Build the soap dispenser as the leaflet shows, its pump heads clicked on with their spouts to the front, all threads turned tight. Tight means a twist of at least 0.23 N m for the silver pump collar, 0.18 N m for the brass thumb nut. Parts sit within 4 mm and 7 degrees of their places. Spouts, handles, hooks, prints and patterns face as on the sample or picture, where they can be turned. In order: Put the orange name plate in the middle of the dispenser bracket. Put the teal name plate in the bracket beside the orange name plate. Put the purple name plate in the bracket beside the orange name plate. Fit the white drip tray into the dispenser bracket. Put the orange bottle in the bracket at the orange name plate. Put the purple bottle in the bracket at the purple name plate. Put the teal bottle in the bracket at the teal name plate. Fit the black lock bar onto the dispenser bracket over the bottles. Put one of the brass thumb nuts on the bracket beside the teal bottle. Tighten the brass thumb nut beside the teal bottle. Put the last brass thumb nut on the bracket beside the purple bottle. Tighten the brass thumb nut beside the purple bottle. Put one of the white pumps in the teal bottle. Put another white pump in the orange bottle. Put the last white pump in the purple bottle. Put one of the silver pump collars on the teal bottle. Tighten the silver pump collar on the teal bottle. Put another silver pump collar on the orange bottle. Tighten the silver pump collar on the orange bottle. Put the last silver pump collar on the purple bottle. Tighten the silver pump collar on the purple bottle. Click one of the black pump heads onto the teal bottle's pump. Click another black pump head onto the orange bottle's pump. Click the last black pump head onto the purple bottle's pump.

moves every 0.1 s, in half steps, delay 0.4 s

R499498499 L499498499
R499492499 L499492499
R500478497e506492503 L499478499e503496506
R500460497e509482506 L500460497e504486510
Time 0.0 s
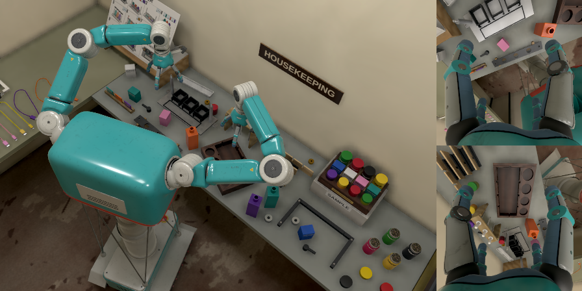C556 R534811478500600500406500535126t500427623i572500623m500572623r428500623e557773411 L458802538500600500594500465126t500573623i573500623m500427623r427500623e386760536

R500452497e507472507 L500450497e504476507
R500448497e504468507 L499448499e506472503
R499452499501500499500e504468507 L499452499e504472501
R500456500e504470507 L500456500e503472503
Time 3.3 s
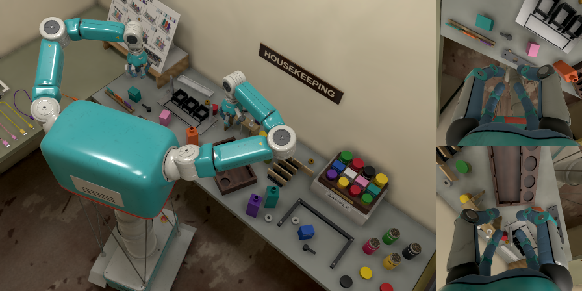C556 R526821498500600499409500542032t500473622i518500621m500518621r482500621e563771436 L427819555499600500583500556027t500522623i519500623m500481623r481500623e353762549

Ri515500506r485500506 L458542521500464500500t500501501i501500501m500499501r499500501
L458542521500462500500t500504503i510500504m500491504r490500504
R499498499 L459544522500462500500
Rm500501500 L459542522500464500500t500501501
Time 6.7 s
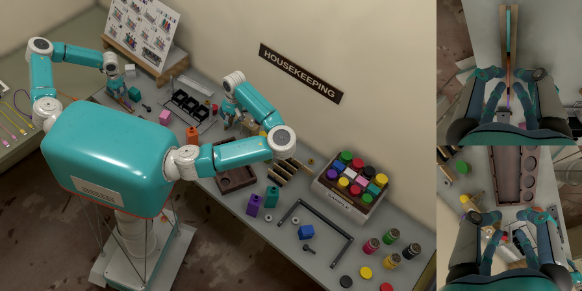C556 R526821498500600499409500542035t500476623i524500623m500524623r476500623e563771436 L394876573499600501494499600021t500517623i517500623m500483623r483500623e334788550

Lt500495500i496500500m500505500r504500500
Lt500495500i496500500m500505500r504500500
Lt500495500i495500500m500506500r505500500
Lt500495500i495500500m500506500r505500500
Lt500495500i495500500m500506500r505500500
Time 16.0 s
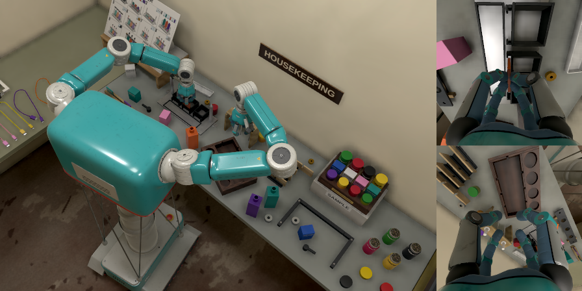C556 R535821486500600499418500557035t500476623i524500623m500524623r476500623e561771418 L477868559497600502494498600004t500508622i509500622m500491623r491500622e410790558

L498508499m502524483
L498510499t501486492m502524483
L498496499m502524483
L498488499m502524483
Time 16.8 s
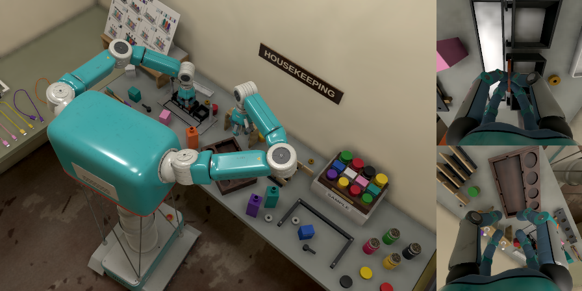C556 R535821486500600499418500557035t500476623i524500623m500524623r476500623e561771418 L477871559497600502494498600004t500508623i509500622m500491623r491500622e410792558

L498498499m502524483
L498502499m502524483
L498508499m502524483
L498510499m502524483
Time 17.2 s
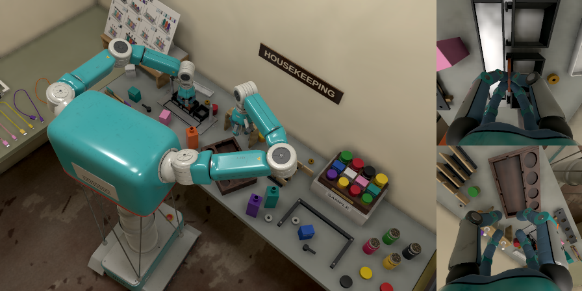C556 R535821486500600499418500557035t500476623i524500623m500524623r476500623e561771418 L477871559497600502494498600004t500508623i509500622m500491623r491500622e410792558

L498510499m502524483
L498508499m502524483
L498508499m502524483
L500508500t501486491m502524483
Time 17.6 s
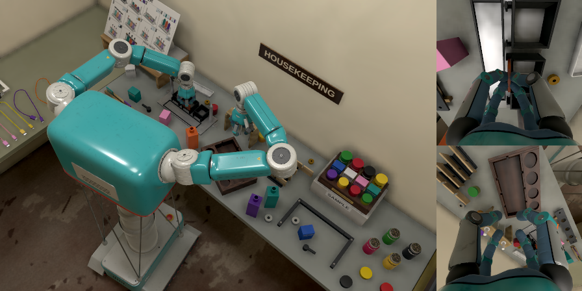C556 R535821486500600499418500557035t500476623i524500623m500524623r476500623e561771418 L477872559498600502494498600004t500508623i509500622m500491623r491500622e410793557

L500512500t501486491m502524482
L498498499m502524482
Lm502524483
L500498500t501486492m502524483
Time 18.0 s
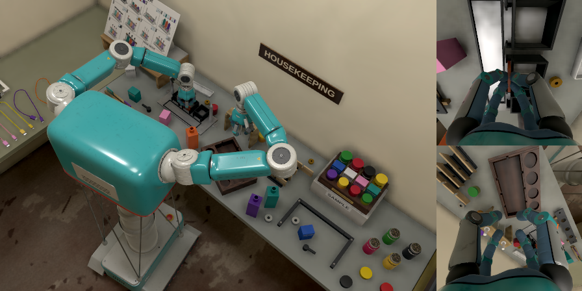C556 R535821486500600499418500557035t500476623i524500623m500524623r476500623e561771418 L477874559498600502494498600003t500508622i509500622m500491623r491500622e411794557

Lt501486492m502524483
Lt501486492m502524483
Lt501486491m502524482
Lt500493496i489500494m501513492r511500493
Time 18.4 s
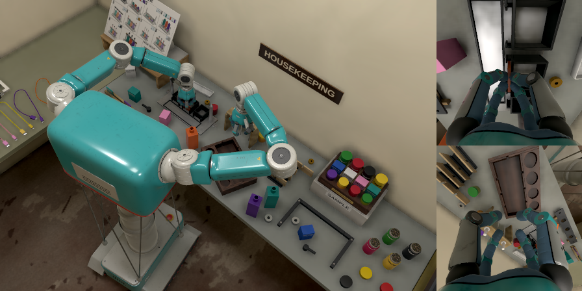C556 R535821486500600499418500557035t500476623i524500623m500524623r476500623e561771418 L477874559497600502494498600003t500508622i509500622m500491623r491500622e410794557

Lt500501500i499500500m500501500r501500500
Lt500502500i501500500m500499500r499500500
Lt500503500i502500500m500498500r497500500
Lt500503500i503500499m500497499r496500500
Lt500505500i505500499m500494499r495500500
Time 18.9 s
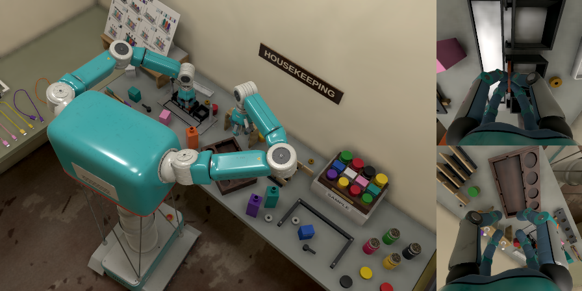C556 R535821486500600499418500557035t500476623i524500623m500524623r476500623e561771418 L477874559497600502494498600004t500509622i509500622m500491623r491500622e410794557

Lt500506501i506500500m500494500r494500501
Lr493500501
L499490497t500502500i501500501m500498500
L499476497i500500501r494500502
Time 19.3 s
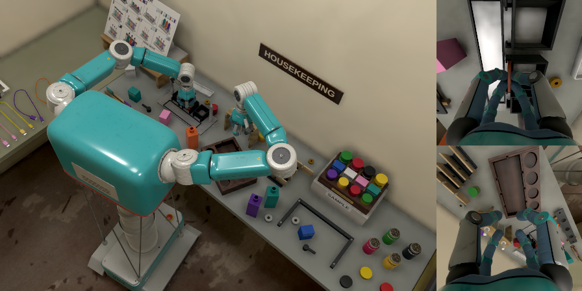C556 R535821486500600499418500557035t500476623i524500623m500524623r476500623e561771418 L477874559497600502494498600010t500512622i512500622m500488623r488500622e410794557

L496458499t500499500r500500501
L490442500
L467438506r503500500
L431446516
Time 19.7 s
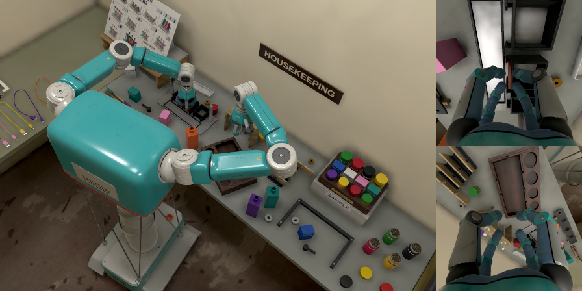C556 R535821486500600499418500557035t500476623i524500623m500524623r476500623e561771418 L477872559497600502494498600020t500517623i517500623m500483623r482500623e410792557

L402462523t500501500i501500500m500499501r500500499
L388482526498500499500r499500500
L383492527r499500500
L384496528t500501500
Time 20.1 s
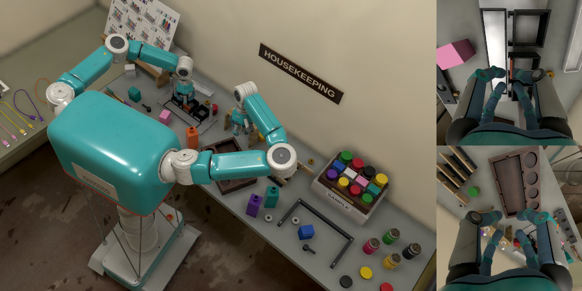C556 R536821486500600499418500557035t500476623i524500623m500524623r476500623e561771418 L469860561498600502494497600019t500516623i517500623m500483623r483500623e401783563

L384494528
L383494527498502499500
L383496527
L384496528e395480484
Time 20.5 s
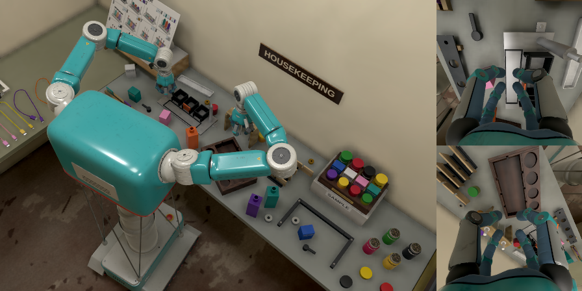C556 R535821486500600499418500557035t500476623i524500623m500524623r476500623e561771418 L447858567498600502494498600021t500517623i517500623m500482624r483500623e377778570

L386496527
L384494528500500500500
L384496528498500499500
L384498528
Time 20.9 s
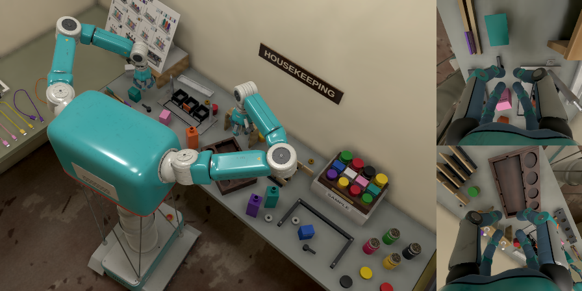C556 R535821486500600499418500557035t500476623i524500623m500524623r476500623e561771418 L421857573499600501495499600022t500518623i517500623m500482624r483500623e352775569

L399514524
L428540517
L456550511
L481542507
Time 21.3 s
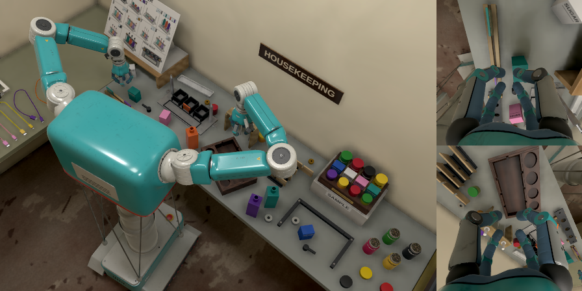C556 R535821486500600499418500557035t500476623i524500623m500524623r476500623e561771418 L392857581500600500495500600022t500518623i517500623m500482624r483500623e329773560

L496526499
L499510497
hold
hold
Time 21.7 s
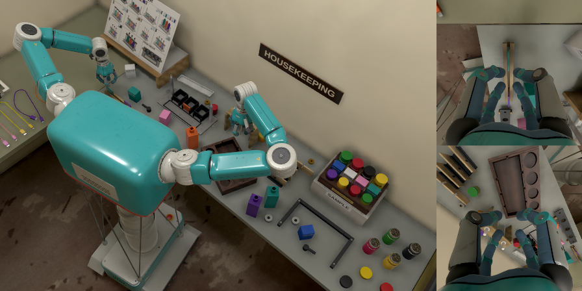C556 R535821486500600499418500557035t500476623i524500623m500524623r476500623e561771418 L382865583500600500495500600022t500518623i517500623m500482624r483500623e324776558

L499514502
L501532503e510510509
L499538502e512514511
L500532500e513512509
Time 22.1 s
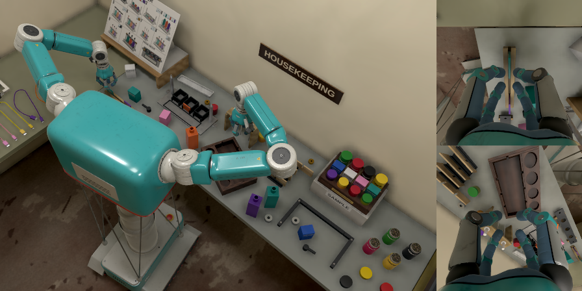C556 R535821486500600499418500557035t500476623i524500623m500524623r476500623e561771418 L381868583500600500495500600022t500518623i517500623m500482624r483500623e324777558

L499518497e508508506
L500504500
hold
Lt500496500i496500500m500505500r504500500
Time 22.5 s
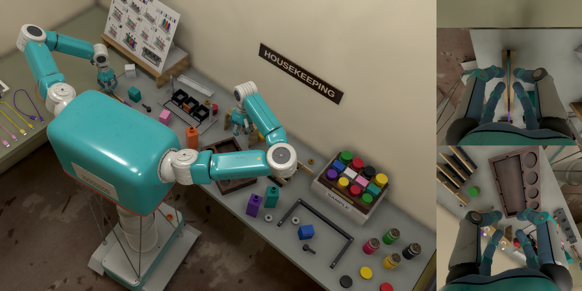C556 R535821486500600499418500557035t500476623i524500623m500524623r476500623e561771418 L381876583500600500495500600022t500518623i517500623m500482624r483500623e327780560

Lt500495500i495500500m500506500r505500500
Lt500495500i495500500m500506500r505500500
Lt500495500i494500500m500507499r505500500
Lt500495500i494500500m500506499r505500500
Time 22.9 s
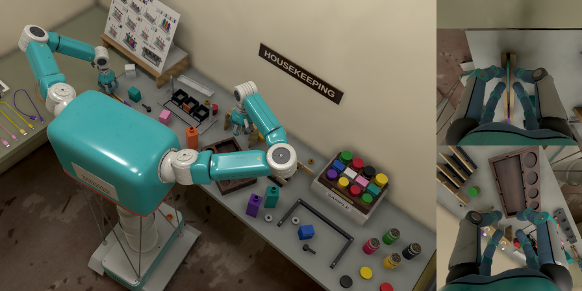C556 R535821486500600499418500557035t500476623i524500623m500524623r476500623e561771418 L381877584500600500495500600021t500517623i517500623m500483624r483500623e327780560

Lt500495500i494500500m500506500r505500500
Lt500497498i495500497m500506497r505500497
Lt500491494i486500491m500515491r514500491
Lt500485490i478500484m500523484r522500485
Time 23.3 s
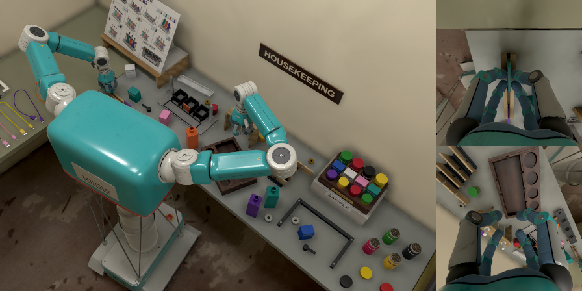C556 R535821486500600499418500557035t500476623i524500623m500524623r476500623e561771418 L381877584500600500495500600009t500512623i512500624m500489624r488500624e327780560

Lt500484489i477500484m500524483r523500484
hold
hold
L500482500t500486491
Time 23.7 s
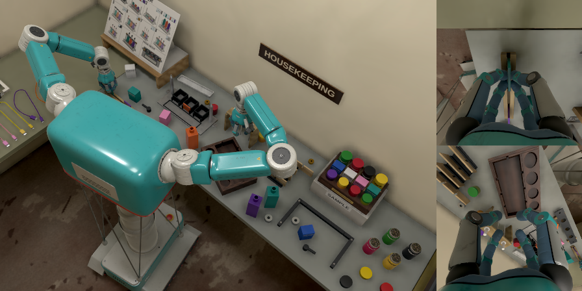C556 R535821486500600499418500557035t500476623i524500623m500524623r476500623e561771418 L381877584500600500495500600005t500510623i509500623m500491623r490500623e327780560

L501464498
L501444498
L507426497
L526408493
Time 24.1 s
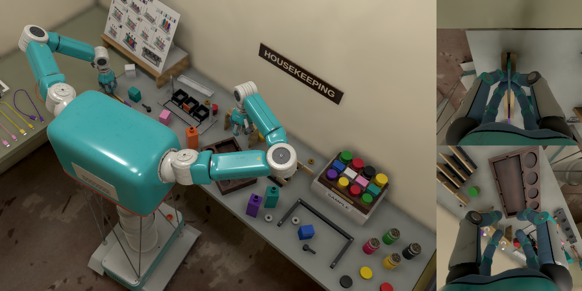C556 R535821486500600499418500557035t500476623i524500623m500524623r476500623e561771418 L381875584500600500495500600004t500509622i509500622m500491623r491500622e327780560

L553402490
L584426487
L608456483e578488538
L620482482e601498544
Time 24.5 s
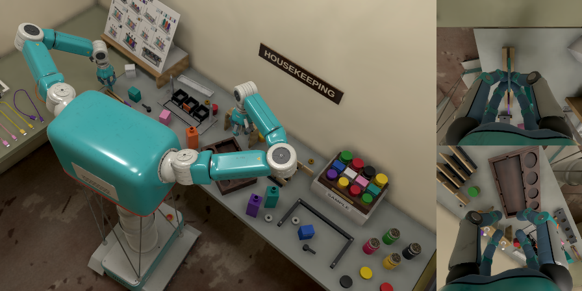C556 R535821486500600499418500557035t500476623i524500623m500524623r476500623e561771418 L383863583500600500495500600004t500509622i509500622m500492623r491500622e324774557

L624496480e610508541
L624502480e616512532
L624504480e620514523
L624504480e619516513
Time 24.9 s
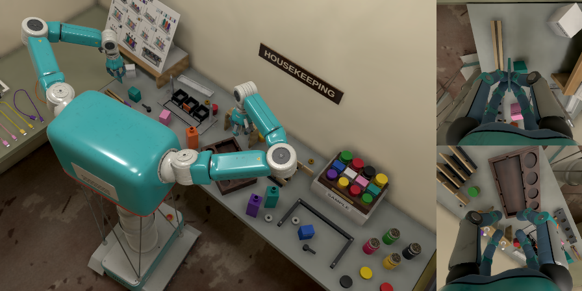C556 R535821486500600499418500557035t500476623i524500623m500524623r476500623e561771418 L403849581500600500495500600004t500509622i509500622m500492623r491500622e340771565

L624504480e619518503
L622506481500500500500e618522493
L619512481e615528483
L594534486e593534481
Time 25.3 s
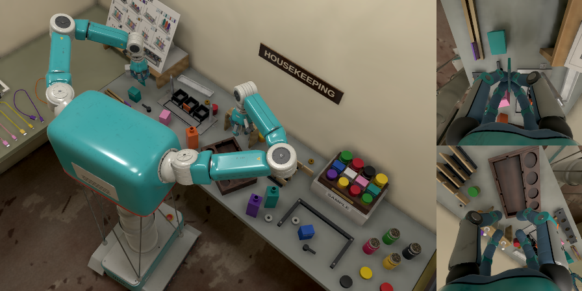C556 R535821486500600499418500557035t500476623i524500623m500524623r476500623e561771418 L431850576499600500495500600004t500509622i509500622m500492623r491500622e366774570

L563554489
L531554494
L508540498
L501520498
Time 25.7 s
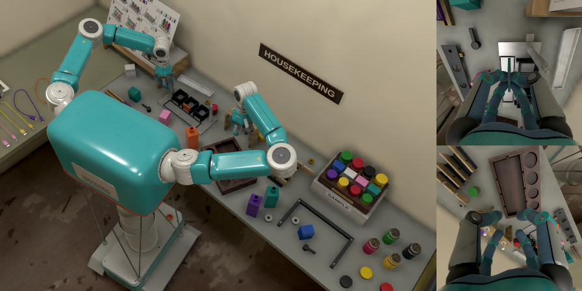C556 R536821486500600499418500557035t500476623i524500623m500524623r476500623e561771418 L459855572499600500495500600004t500509622i509500622m500492623r491500622e390780567

hold
hold
hold
L498500499498498499500
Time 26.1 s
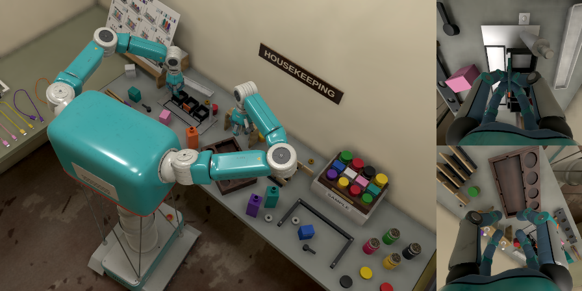C556 R535821486500600499418500557035t500476623i524500623m500524623r476500623e561771418 L464864572499600500495500600004t500509622i509500622m500492623r491500622e396786565

L498506499
L497508498499498497500m500524483r521500486
L497508498
L498508499
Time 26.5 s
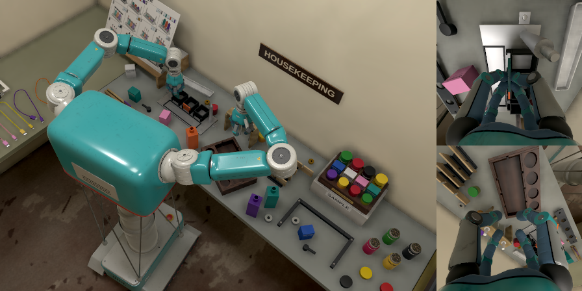C556 R535821486500600499418500557035t500476623i524500623m500524623r476500623e561771418 L464865572499600500494500600004t500509622i509500622m500492623r491500622e396786565

L498510499
L498510499
L498508499
L501508498
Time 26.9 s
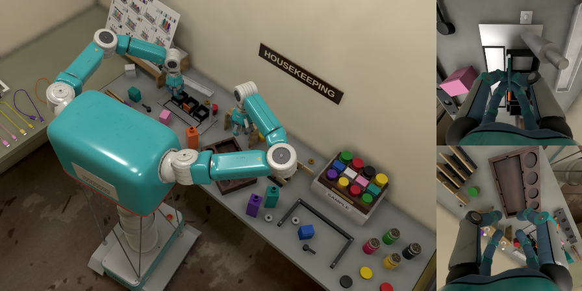C556 R535821486500600499418500557035t500476623i524500623m500524623r476500623e561771418 L463867572501600499493501600004t500509622i509500622m500492623r491500622e395788566

L501508498
L498508499
L498508499
L498508499
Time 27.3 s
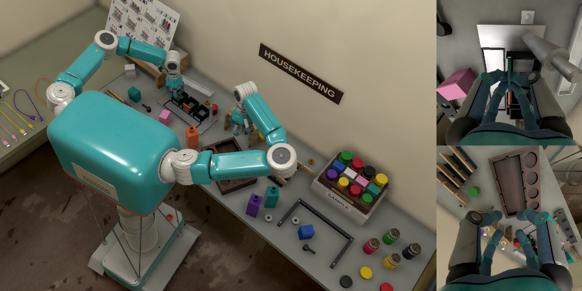C556 R535821486500600499418500557035t500476623i524500623m500524623r476500623e561771418 L463870572501600499493501600004t500509622i509500622m500492623r491500622e396789565

L500508500
L500508500
L498508499
L498508499
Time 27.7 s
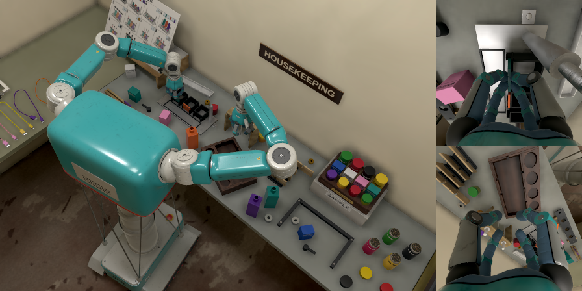C556 R535821486500600499418500557035t500476623i524500623m500524623r476500623e561771418 L463872571501600499493501600004t500509622i509500622m500492623r491500622e396791565

L498498499
hold
L500498500
hold
